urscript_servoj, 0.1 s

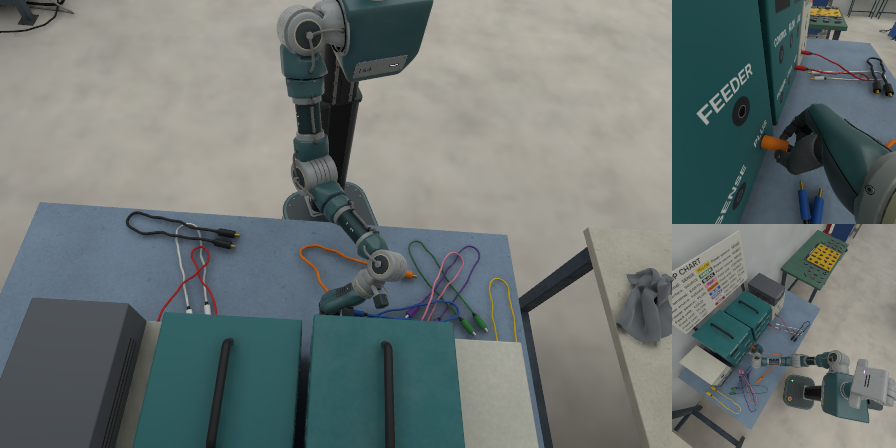R joints 29 4 -17 73 -38 -96 132, 628 -250 62, 53 -22 -82, -38 -92 0, 5, tips 13 34 124, 15 63 125, 7 45 62, -10 43 56, -22 42 51. Torso joints 785. Base. Camera 869 -408 1108, -44 22 -87, 31 95 8
servoj([0.5090, 0.0701, -0.2921, 1.2722, -0.6620, -1.6815, 2.3031])
rq_move(241)
set_thumb([0.013, 0.034, 0.124])
set_index([0.015, 0.063, 0.125])
set_middle([0.007, 0.045, 0.062])
set_ring([-0.010, 0.043, 0.056])
set_little([-0.022, 0.042, 0.051])
set_torso([0.785])
set_base([0.000, 0.000, 0.0000])

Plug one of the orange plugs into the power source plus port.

servoj([0.5014, 0.0695, -0.2949, 1.2862, -0.6624, -1.6847, 2.2993])
rq_move(255)
set_thumb([0.012, 0.034, 0.124])
set_index([0.015, 0.064, 0.125])
set_middle([0.007, 0.044, 0.063])
set_little([-0.021, 0.041, 0.052])
set_base([0.000, 0.000, 0.0002])
